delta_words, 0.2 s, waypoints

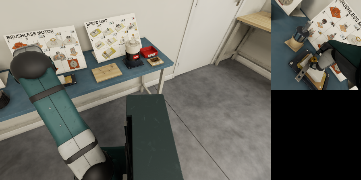R -557 575 623, -1 100 1, -61 -2 79, 15, tips 16 26 125, 15 68 125, 7 45 69. Base. Head -92 48. Camera 641, 0 74 67, 100 0 0

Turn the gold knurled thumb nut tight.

R right 1 away 1 tipaway 0 close 4t486505500i513496500m500500500 B500500500 E501500
